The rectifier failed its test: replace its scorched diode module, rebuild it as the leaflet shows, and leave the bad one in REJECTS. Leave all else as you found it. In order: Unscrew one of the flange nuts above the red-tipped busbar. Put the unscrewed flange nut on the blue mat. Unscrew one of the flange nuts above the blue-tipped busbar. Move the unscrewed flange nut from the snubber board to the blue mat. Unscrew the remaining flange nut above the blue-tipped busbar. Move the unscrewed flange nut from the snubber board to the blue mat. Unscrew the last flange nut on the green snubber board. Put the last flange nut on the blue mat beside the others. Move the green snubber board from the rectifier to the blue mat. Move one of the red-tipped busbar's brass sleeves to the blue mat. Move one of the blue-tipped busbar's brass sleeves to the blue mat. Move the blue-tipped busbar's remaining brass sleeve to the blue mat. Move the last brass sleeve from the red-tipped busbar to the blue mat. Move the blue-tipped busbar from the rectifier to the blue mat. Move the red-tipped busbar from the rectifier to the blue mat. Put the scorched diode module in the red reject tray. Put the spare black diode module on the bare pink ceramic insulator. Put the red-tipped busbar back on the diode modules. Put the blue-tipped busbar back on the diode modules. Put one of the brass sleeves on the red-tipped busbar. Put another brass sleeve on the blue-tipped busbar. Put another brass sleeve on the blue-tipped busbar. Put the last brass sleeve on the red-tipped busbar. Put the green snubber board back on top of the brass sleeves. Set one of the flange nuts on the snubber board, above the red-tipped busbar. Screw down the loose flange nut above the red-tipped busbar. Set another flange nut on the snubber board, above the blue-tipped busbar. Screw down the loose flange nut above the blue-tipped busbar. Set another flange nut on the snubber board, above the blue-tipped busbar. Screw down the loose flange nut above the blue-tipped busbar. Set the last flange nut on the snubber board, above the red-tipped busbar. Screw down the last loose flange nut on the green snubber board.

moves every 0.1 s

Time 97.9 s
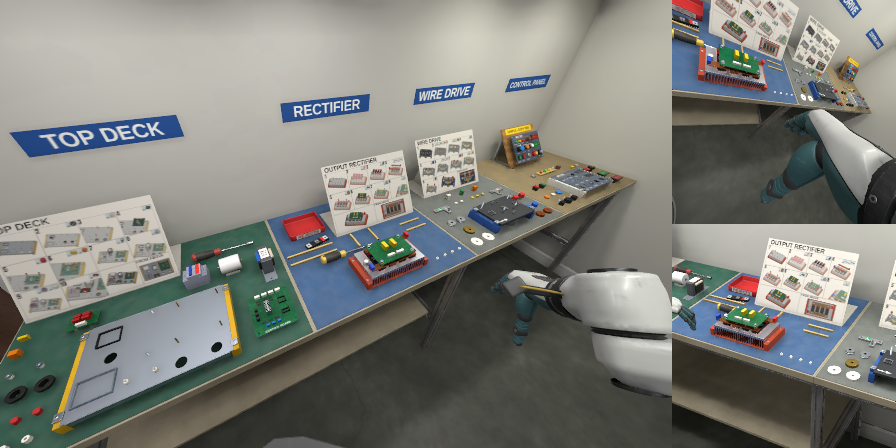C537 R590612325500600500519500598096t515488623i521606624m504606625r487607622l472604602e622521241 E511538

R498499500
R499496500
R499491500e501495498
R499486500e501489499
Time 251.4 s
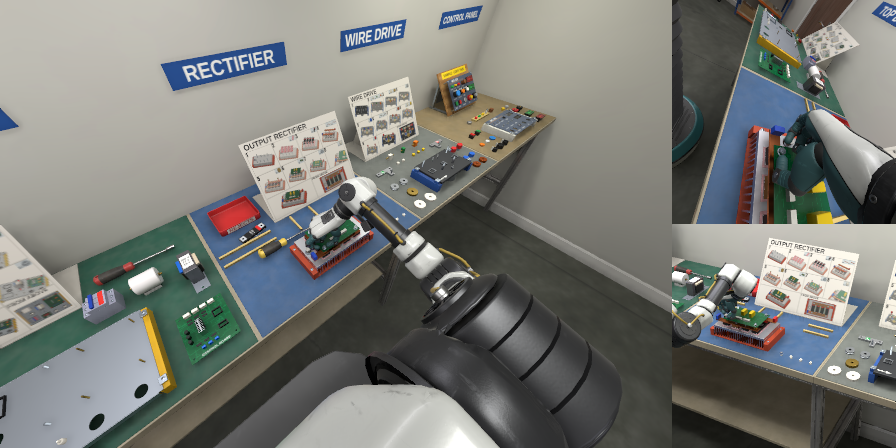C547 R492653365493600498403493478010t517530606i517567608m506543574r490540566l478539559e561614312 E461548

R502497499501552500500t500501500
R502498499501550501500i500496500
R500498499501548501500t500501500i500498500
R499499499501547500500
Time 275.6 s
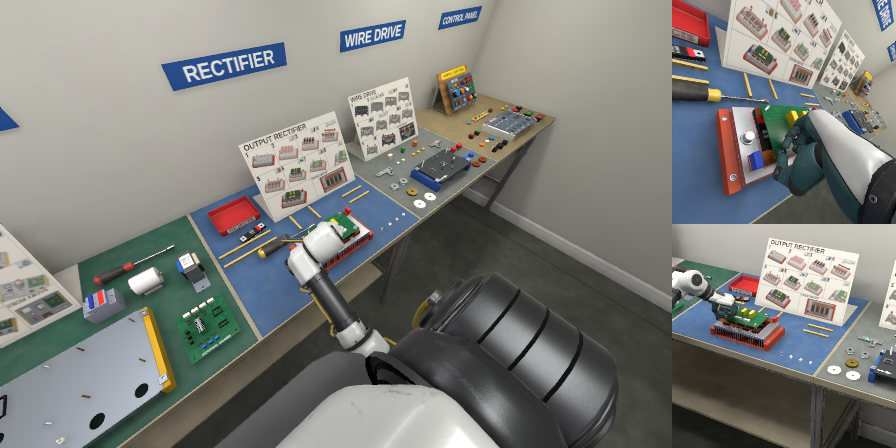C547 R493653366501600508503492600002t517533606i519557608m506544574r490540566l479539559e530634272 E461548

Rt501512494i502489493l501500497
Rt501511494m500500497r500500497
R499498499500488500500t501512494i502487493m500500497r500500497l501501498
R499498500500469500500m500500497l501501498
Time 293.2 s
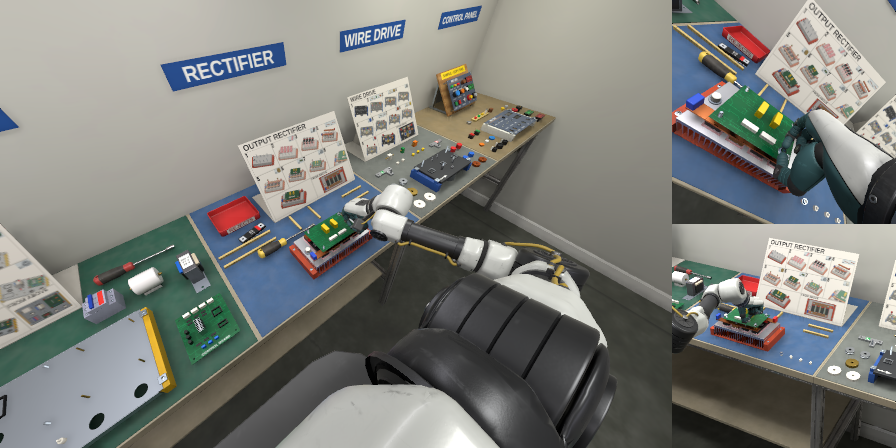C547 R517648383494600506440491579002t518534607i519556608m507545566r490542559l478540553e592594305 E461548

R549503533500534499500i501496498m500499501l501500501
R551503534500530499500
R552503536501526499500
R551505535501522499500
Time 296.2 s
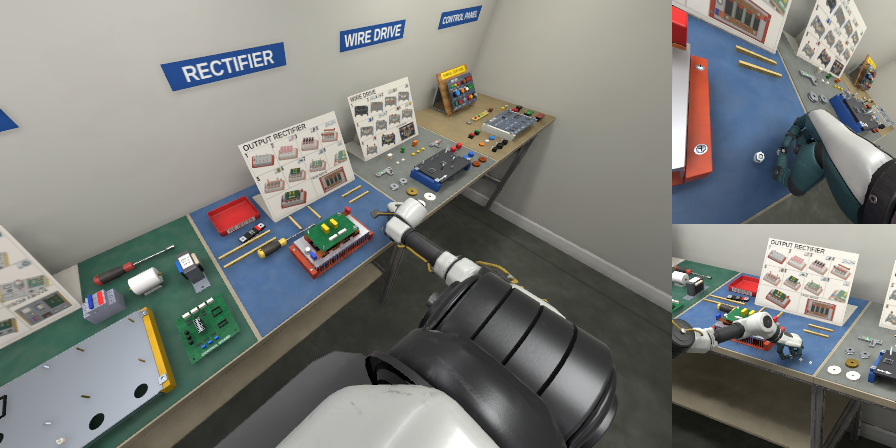C547 R553673409501600509499491600005t518532607i519558608m507544567r490542559l479540554e577610304 E461548

Rt500497500i499505500m500500501r500500501
Rt500500499m500500504r500500502l500499502
Ri500502500m500500505r500500503l500499504
R499497499m500500505r499500503l500499504
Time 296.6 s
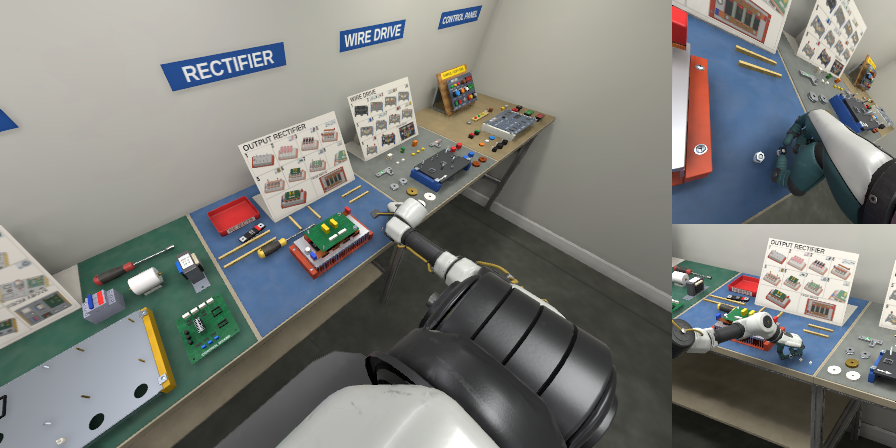C547 R553673409501600509499491600008t518530606i518563608m507543571r490542562l479539557e577610304 E461548

R499494499
R498488499500501500500m500500502r500500502l500500502
R491477494500505500500
R480468488500510500500
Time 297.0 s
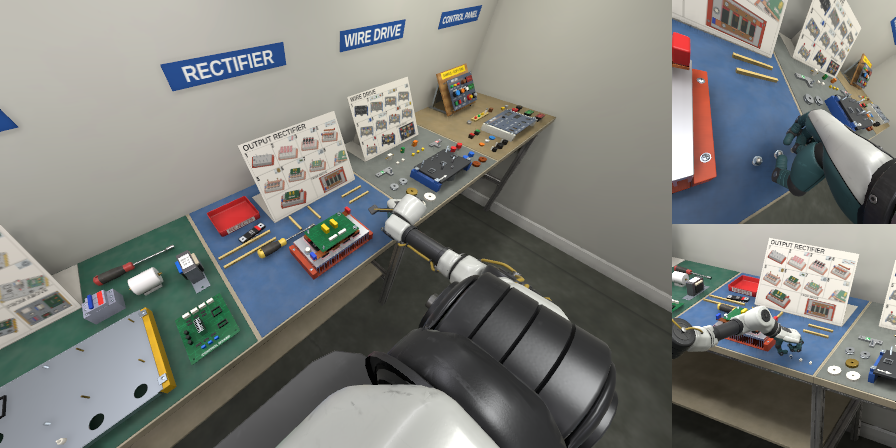C547 R551667407501600509504491600008t518531606i518563608m507543574r490542564l478539559e579608304 E461548

R467466479500517500500r500499501
R457467473500524500500
R451467471500527500500r500499501
R449467470500528500500r500499501
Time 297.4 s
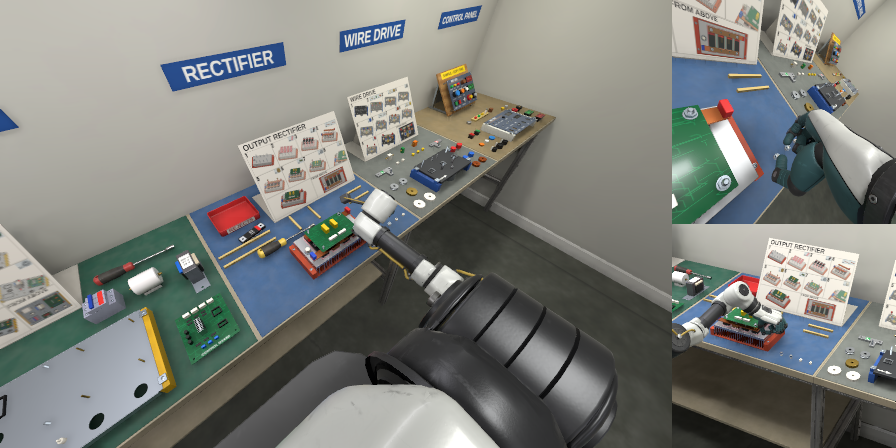C547 R534653396503600509537491592008t518531606i518563608m507543574r490541565l478539559e570616302 E461548

R451470471499527500500
R456475474499524500500
R469493481499516499500
R482513489499509499500
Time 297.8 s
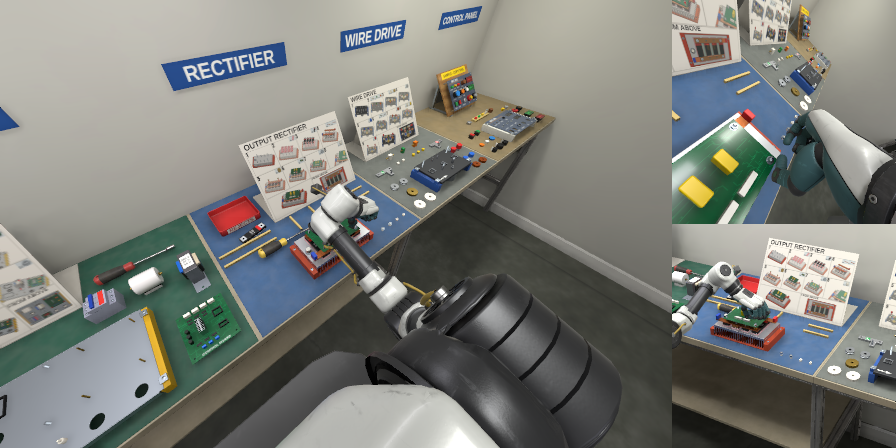C547 R520648387506600507562491578008t518531606i518563608m507543574r490540566l478539559e543627299 E461548

R494521495
R498517498
R500509499
hold
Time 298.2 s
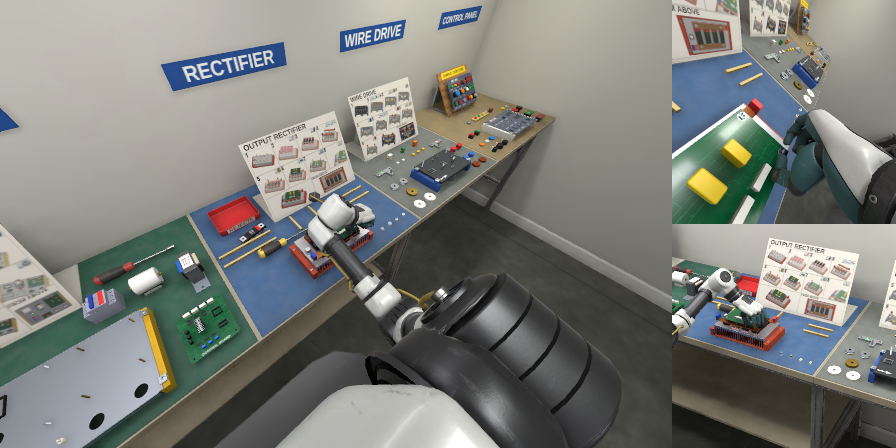C547 R518654386506600507563491577008t518531606i518563608m507543574r490540566l478539559e539628296 E461548

hold
R498499498
R498500498
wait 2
Rt499504501i500495500
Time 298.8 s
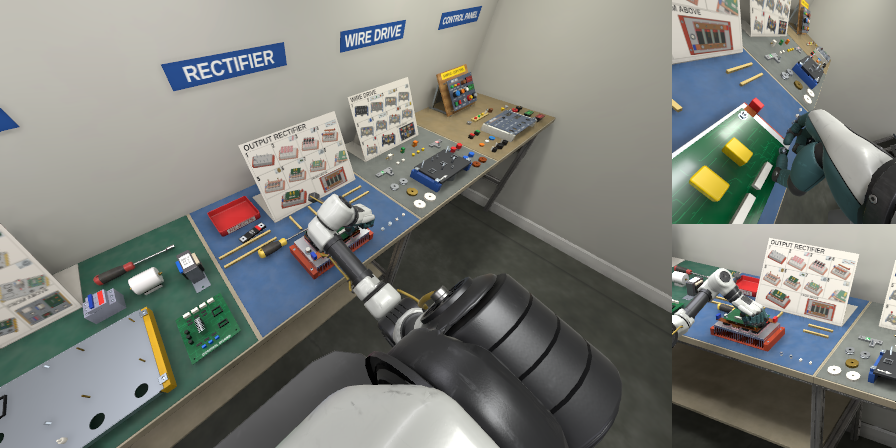C547 R518654386506600507563491577007t518531606i518563608m507543574r490540566l478539559e539628296 E461548

Rt500504501
Ri501495500
Ri501495500
Rt500497500i500499499
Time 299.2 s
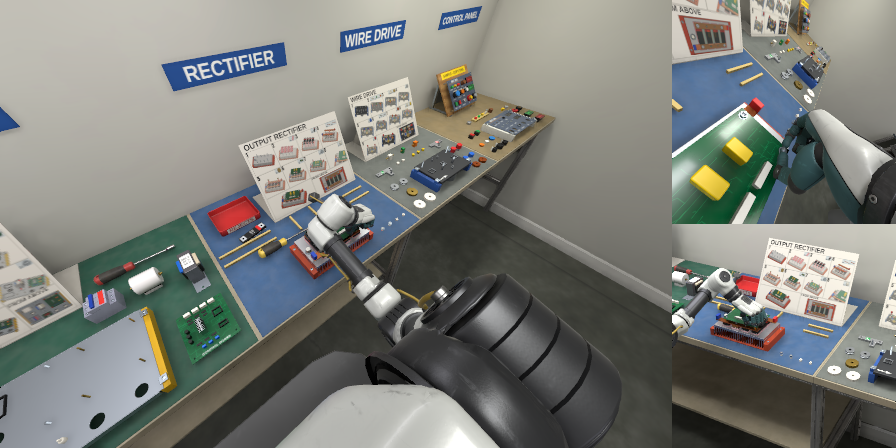C547 R518654386506600507563491577001t518535606i519558609m507543574r490540566l478539559e539628296 E461548

Rt501502498i501495497r500500499l500500499
Rt501507496i502492495m500500497r500500497l501500497
Rt501511495i502489493
R499499499500497500500m500500497r500500497l501501497
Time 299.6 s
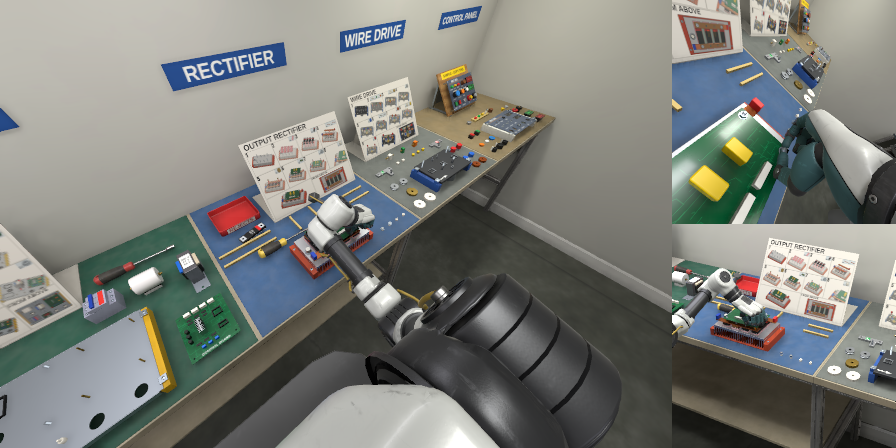C547 R518654386506600507563491577000t518535605i519557607m507543571r490540563l479539557e539628296 E461548

R500499500500477500500t501512494i502488494m500500497r500500497l501500498
R500499501500454500500m500500497r500500497l500500498
R500499502500442500500t502511495m500500497r500500497l500500498
R500500501500440500500m500500497r500500497l500500498
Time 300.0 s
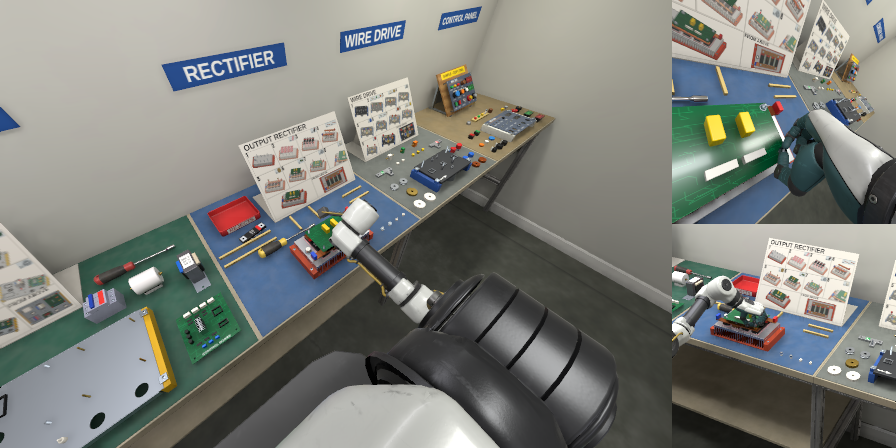C547 R518654387501600508505492600000t517535606i519556608m507544567r490540560l479540554e559625295 E461548

R499500501500445501500
R498500500500450501500m500500497r500501498l500501498
R497500500500455501500
R497500500500461500500
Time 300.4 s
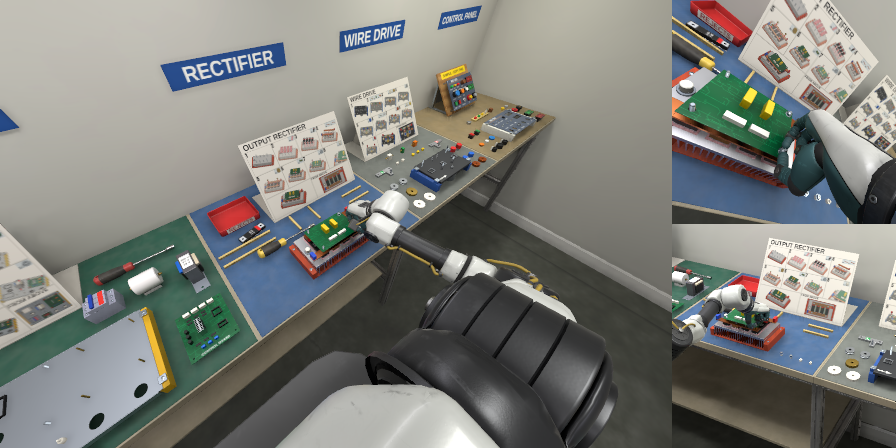C547 R517654387495600507440491579000t517535606i519556608m507544564r490541557l479541552e584606302 E461548

R498500499500465500500m500501499r499501499l500501499
R498500499500466500500
R498500500499467500500
R498500499499467500500m500501499r500502499
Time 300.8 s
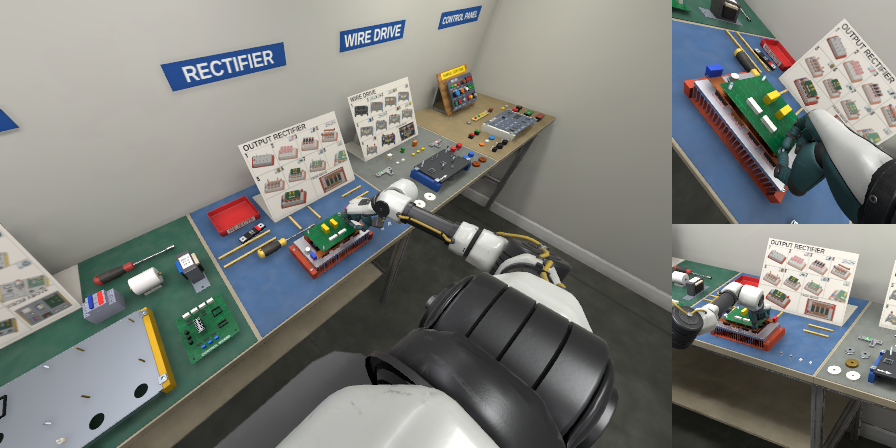C547 R517654387493600503410492543000t518535606i519556608m507545563r490541557l478542551e587596311 E461548

R498500499500466501500
R498500499500470501500
R498499499500482501500
hold
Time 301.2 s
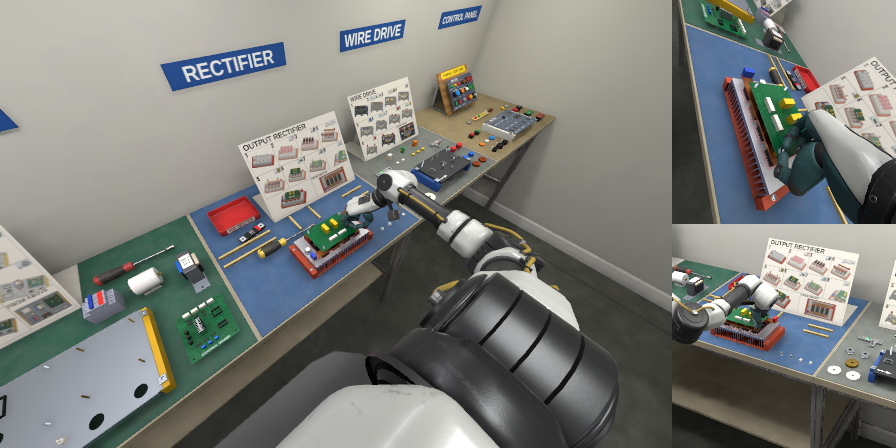C547 R516654387491600501401491510000t518535606i519556608m507545562r490543556l478542551e580597316 E461548

hold
Rt501511494i502490494
Rt501505498i501495498
Rt500499500i500501500
R498500499t500497500i500503500
Rt500495500i499505500
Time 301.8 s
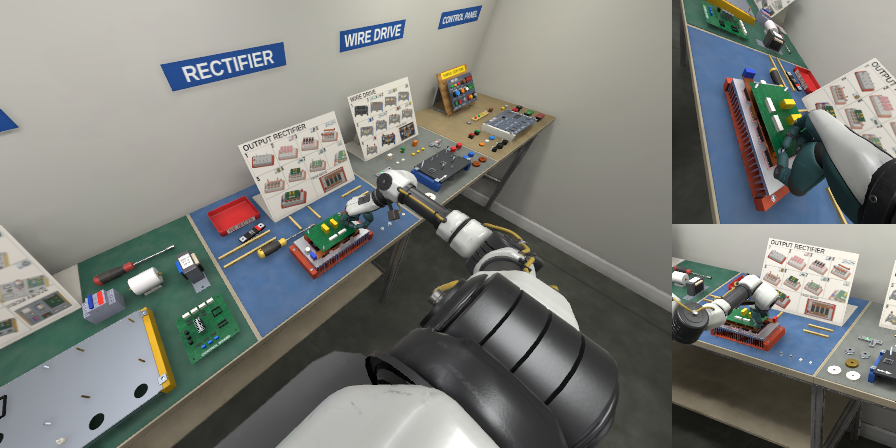C547 R516654387491600501401491510002t517534606i519557608m507545562r490543556l478542551e580598316 E461548

R499499499
hold
hold
hold
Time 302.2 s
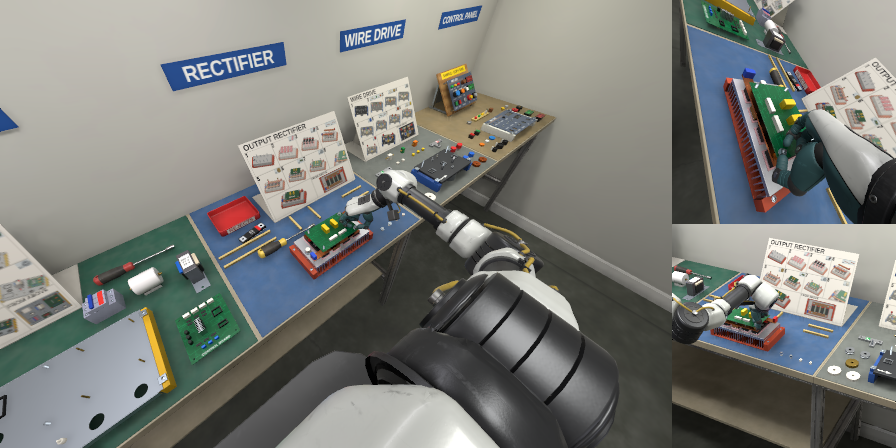C547 R516654387491600501401491510008t517530605i518561608m507545562r490543556l478542551e580598316 E461548

R500499499500509499500
R501498499500522499500
R501498499500530500500t500498501
R500497499501532500500t501498501
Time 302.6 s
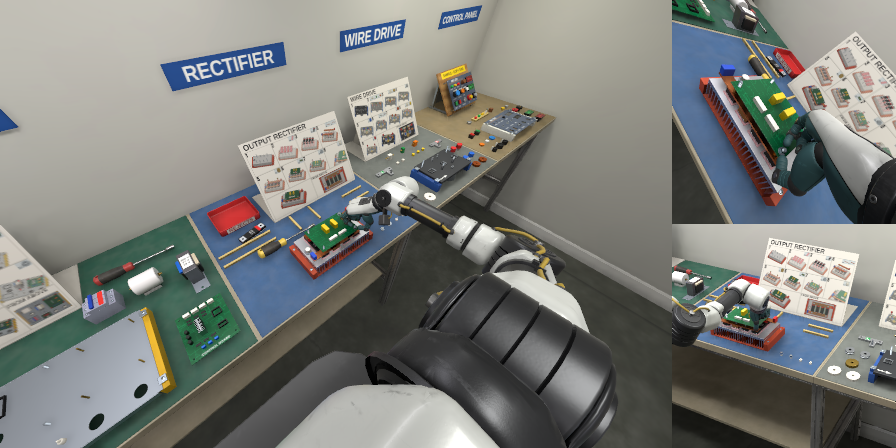C547 R517654387493600503409492541009t517529606i518561608m507545562r490543556l478542551e586595312 E461548

R499497498501532500500t500502500i500502500m500499504r500499502l501498502
R499497498501532501500m500499505
R499498499501532501500t500502500m500500506r500498506l500499505
R499499499500535500500m500500506r500499504l500499504
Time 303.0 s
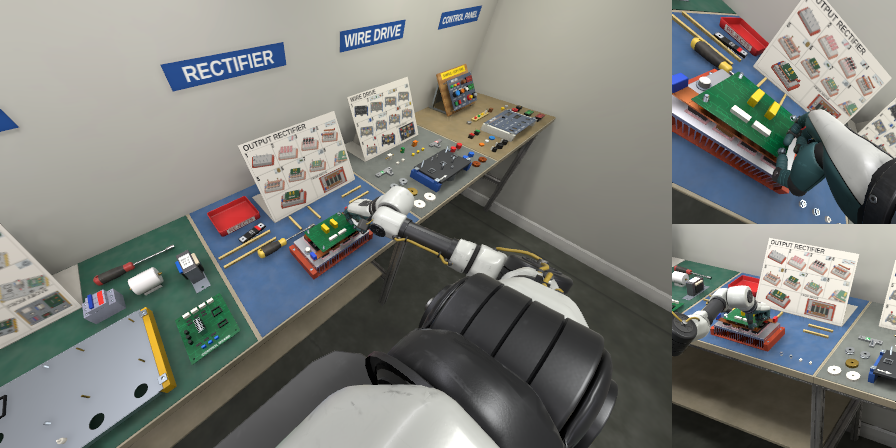C547 R517653387494600507437491577007t518531606i518563608m507545568r490541560l478540555e588600305 E461548

R499499499500540499500m499500505
R499499499500545499500m499499504r500500502l500500502
R499499499500550500500m500499503r500500502
R500500498500556499500r500500502l501500502
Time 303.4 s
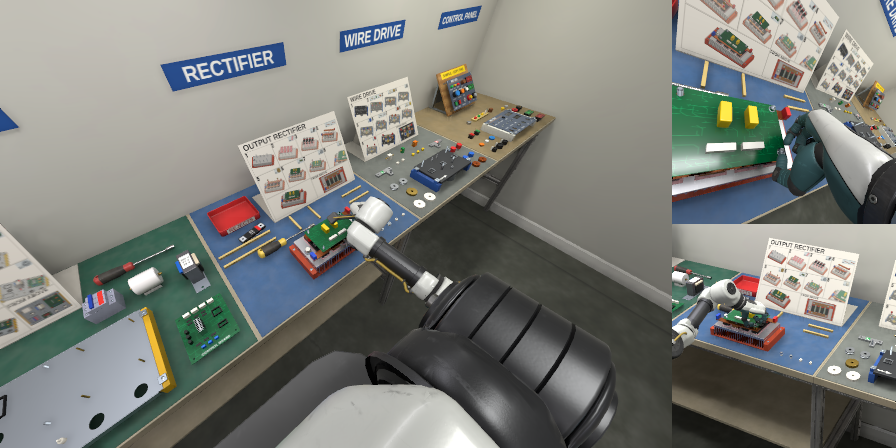C547 R518653387499600509499491600007t518531606i518563608m506543574r490541563l478539557e571619296 E461548

R499501498500559499500m500500501r500500502l501500502
R498502497499559499500r500500502
R497501497499543499500l500500501
R497500498500520498500r500499501
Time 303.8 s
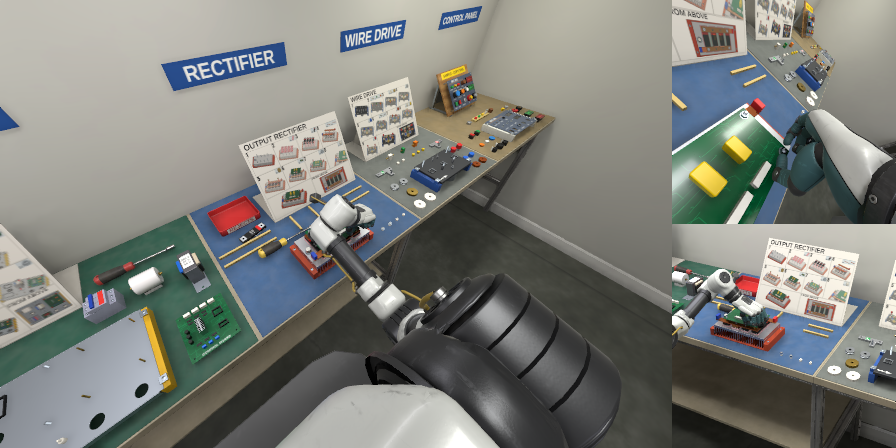C547 R519654386505600507563491578006t518532606i518563608m506543574r490541565l479539559e542628295 E461548

hold
R500500499499501499500
R500500499499500500500
hold
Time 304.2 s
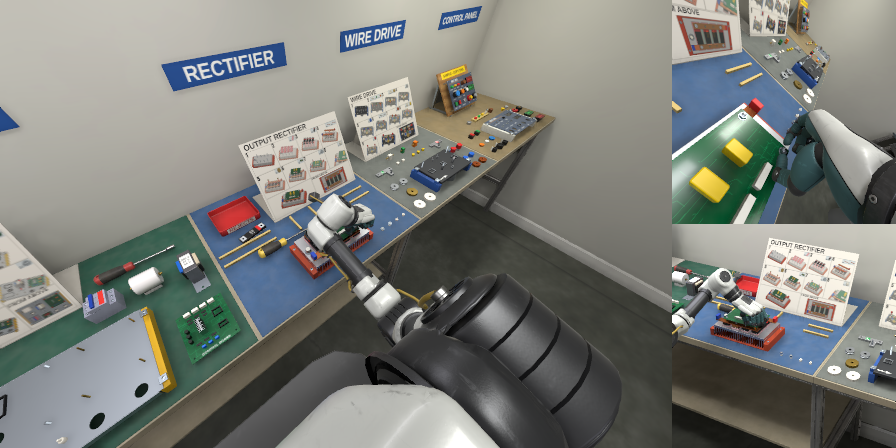C547 R518654386506600507564491577006t518532606i518563608m506543574r490540566l479539559e539628296 E461548

Rt500502501i500497500
Rt499504501i500495500
hold
Rt500503500i501495500
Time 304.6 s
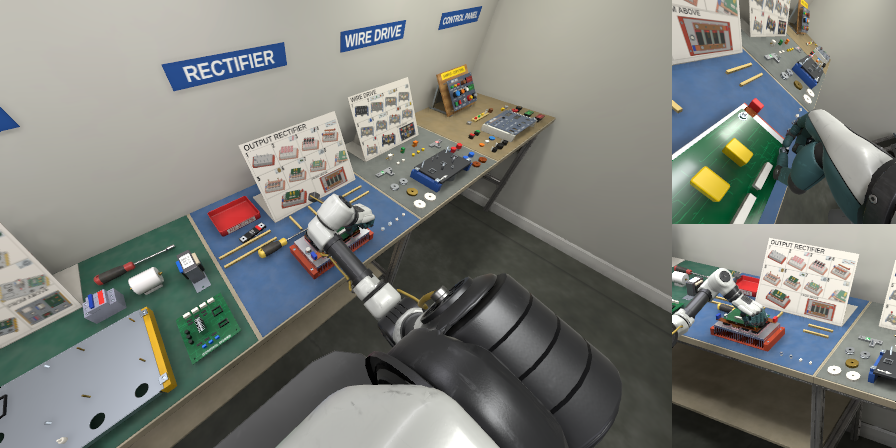C547 R518654386506600507564491577002t517534607i518559608m506543574r490540566l479539559e539628296 E461548

R500500499t500498500i501495500
R500500499i500499499
Rt501504498i501496497m500500499r500500499l500500499
Rt501509496i501492495m500500497r500500497l501500497
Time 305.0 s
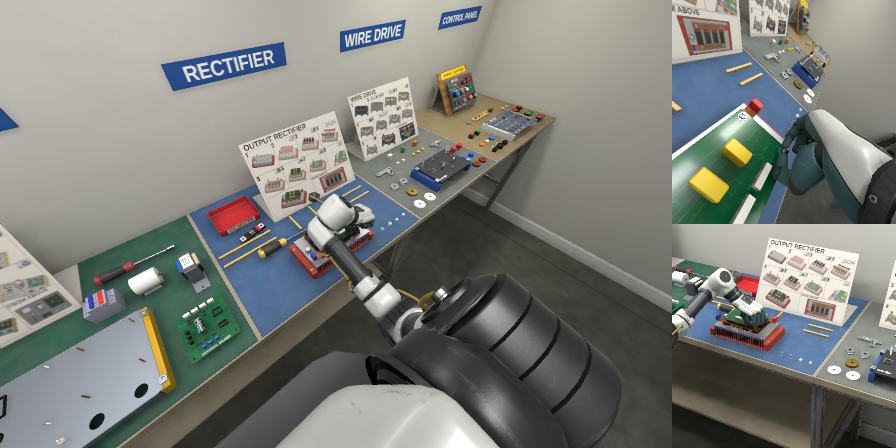C547 R518654386506600507564491577001t518534606i519556607m506543574r490540565l478539559e539628296 E461548

Rt501512494i502489494
R500500500500483500500m500500497r500500497l501501497
R501500501500459500500t501512494i502488494m500500497r500500497
R501500501500444500500m500500497r500500497l500500498
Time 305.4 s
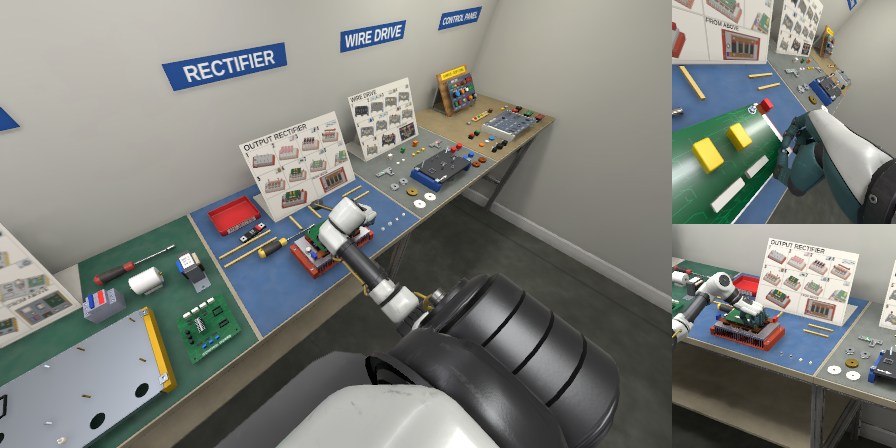C547 R519654387503600508532491594000t517534606i523556608m506543569r490540561l479540555e549628295 E461548

R500500502500440500500m500500497r500500497l500500498
R498500501500443500500
R497500500500449500500t503513493m500500497r500501497l500501498
R497500500499453501500
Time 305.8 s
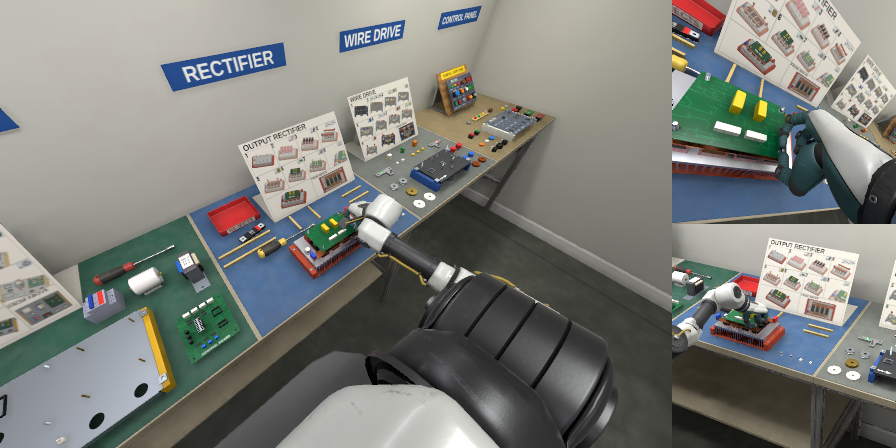C547 R517654387497600508456491590000t516535606i525554608m506543566r490540558l479540553e579612299 E461548

R497500500499459501500i496490493m500500497l500501498
R497500500500464501500t504512493m500501498r499501499
R498500500500466500500
R499500501500466500500
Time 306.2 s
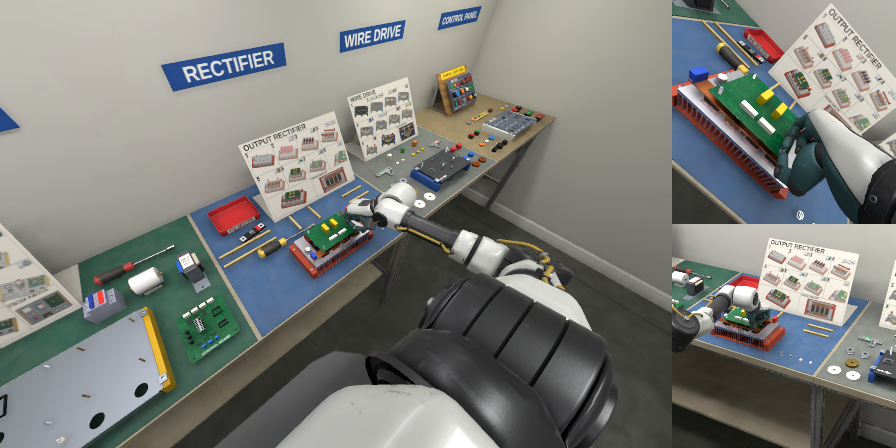C547 R517654387493600505417492556001t518535606i519556608m506544564r490541557l478541551e588597308 E461548

R499500501500467500500t503512493i502489493m500501499r500502499l500501499
R498500500500467500500
R498500500500467501500
R498500499500477501500
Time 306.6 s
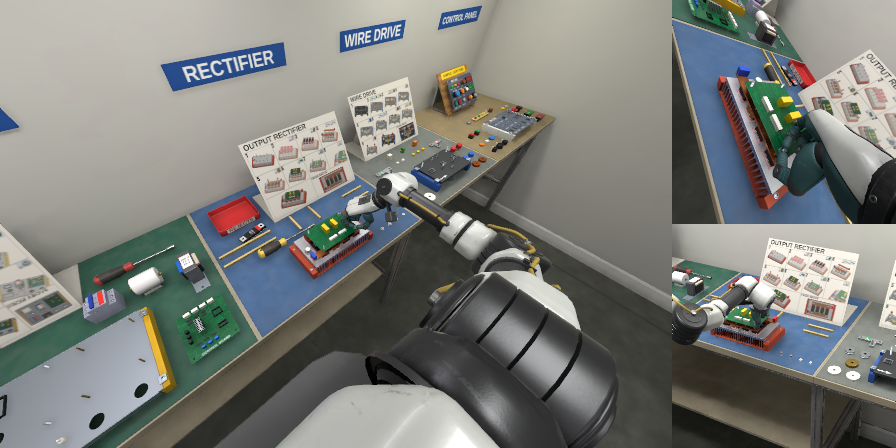C547 R517654387492600501401492514001t519534606i519556607m506545563r490543556l478542550e582597315 E461548

hold
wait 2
Rt501507497i501494497
R498500499t500501500i500499500
Rt500498500i500502500
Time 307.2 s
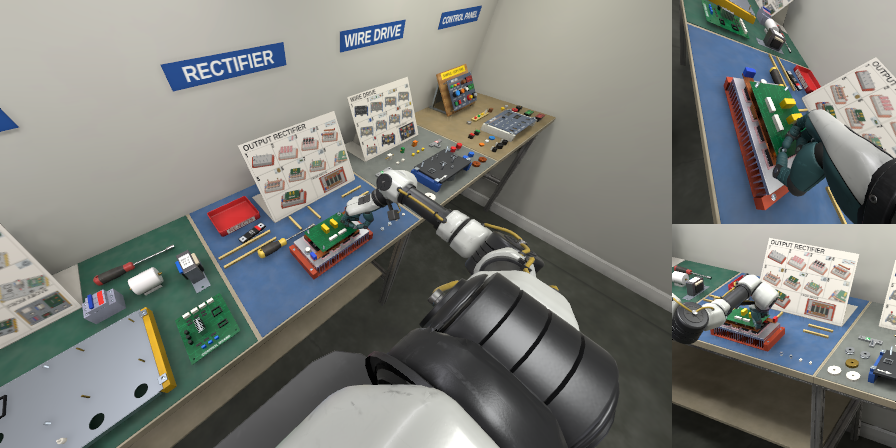C547 R516654387492600501401492510002t519534606i519556607m506545563r490543556l478542550e580598316 E461548

Rt500496500i500504500
hold
R499499499
R500498499500506500500t500497501
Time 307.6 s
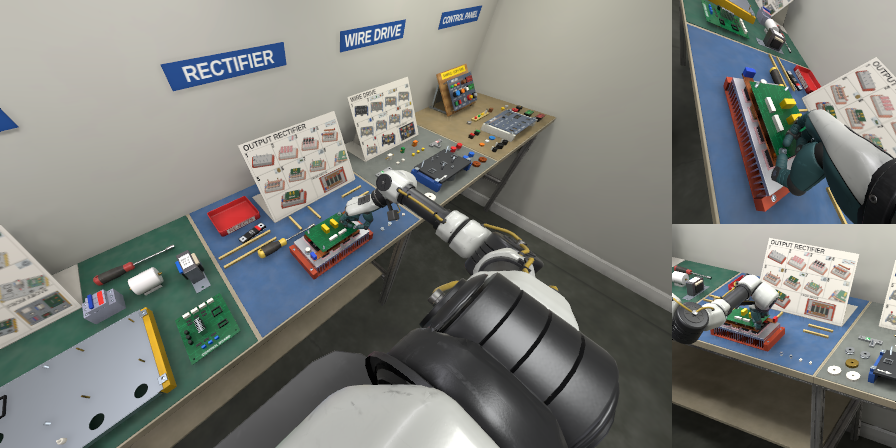C547 R516654387492600501401492511006t519532605i519560607m506545563r490543556l478542550e580598316 E461548

R501498499500518500500
R501498499500528500500
R500497498500532500500t501498501
R499497498501532500500
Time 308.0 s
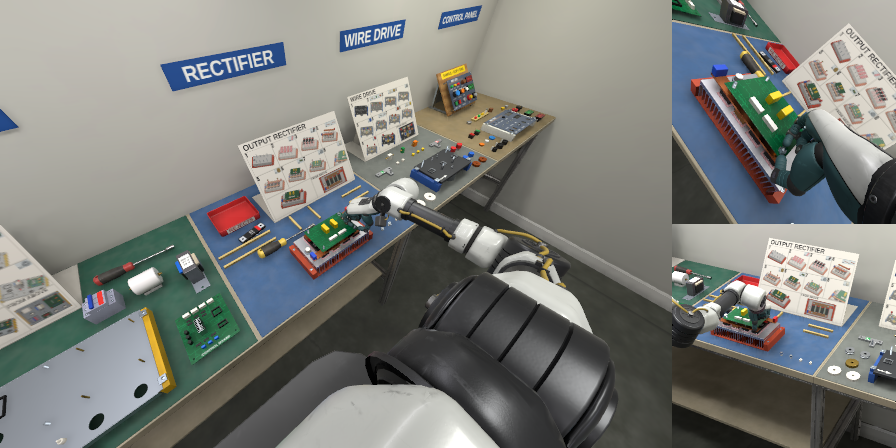C547 R517654387493600503413492548009t519529606i519560607m506545563r490543556l478542550e587595311 E461548

R499497499501532500500t500501500i499502500m500499502r500499502l500499501
R499498499501532501500t499502500m500499506r500498504l500499503
R499498499500533501500m500498507r500499503l501498506
R499499499500538500500t499501500m500499507r500499506l501499503
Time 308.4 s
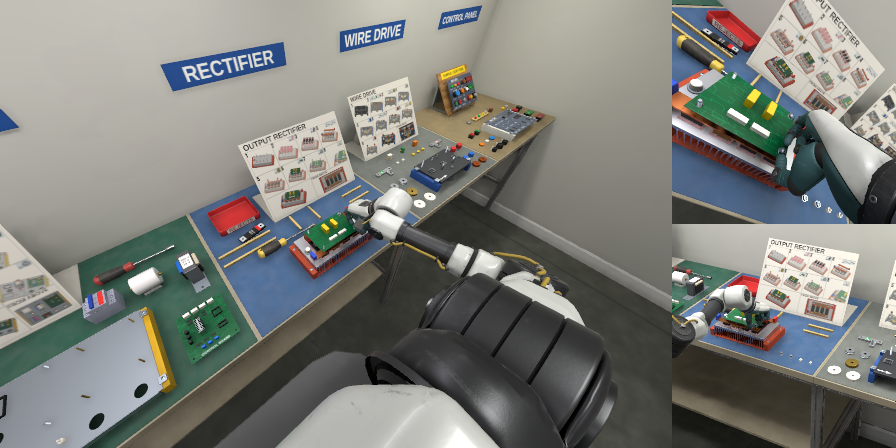C547 R517653387495600507444491582007t518531606i518562608m506543569r490541559l478540555e587602304 E461548

R500499499500543499500m500500505l501498503
R499499499500549499500m500500502r500500504l501498503
R499499499500555499500m500500502r500500502
R499501498500559499500m500500502r500500502l500500502
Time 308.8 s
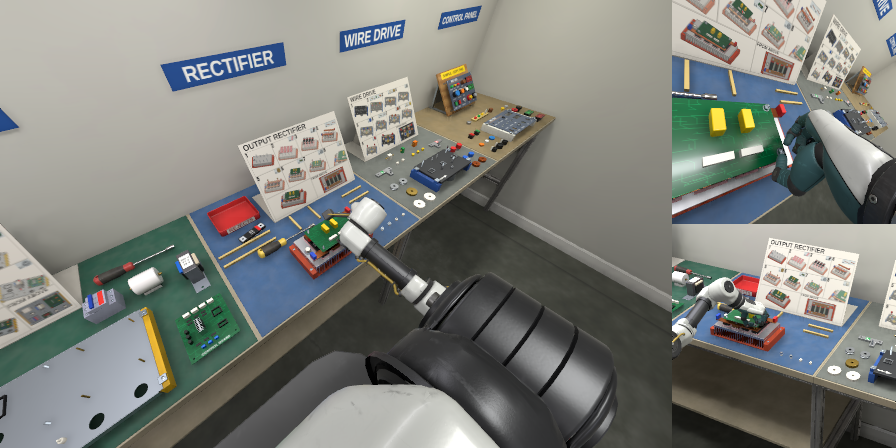C547 R518653387500600509513491599006t518531606i518562608m506543573r490541565l479538558e565622295 E461548

R498502497500560499500
R497501497500549499500l500501501
R497500498499527499500
R499500499499509499500
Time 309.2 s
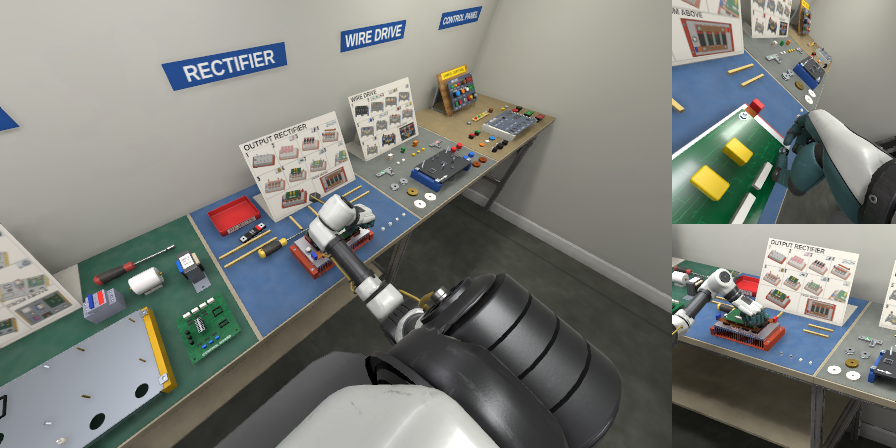C547 R519654386505600507563492577006t518531606i518562608m506543574r490541566l479539559e541628296 E461548

hold
Rt500500501
Rt500505500i501495500
hold
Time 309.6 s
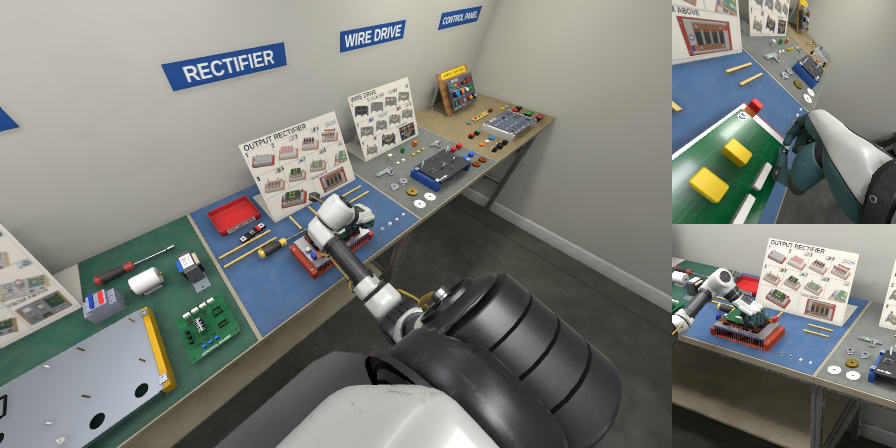C547 R518654386505600507564491576003t518534606i518560608m506543574r490541566l479539559e539628296 E461548

Ri500495500
Rt500498500i500495500
Rt500499500i500498499
Rt500505497i501494496m500500498r500500498l500500498
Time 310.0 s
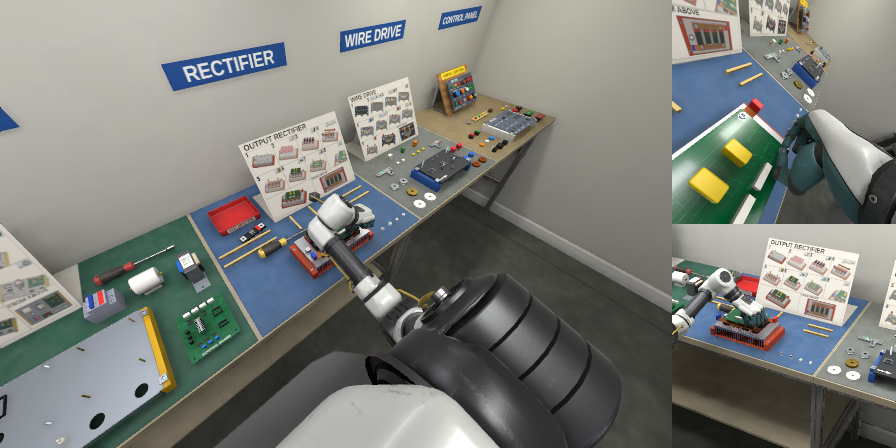C547 R518654386505600507564491576002t518533606i518557608m506543574r490541566l479539559e539628296 E461548

Rt501510495i502491494m500500497r500500497
Rt501512494i502490493m500500497l501500497
R500499499500489499500t501513494i503488493m500500497r500500497
R501500500500466499500i503487493m500500497r500500497l501501498
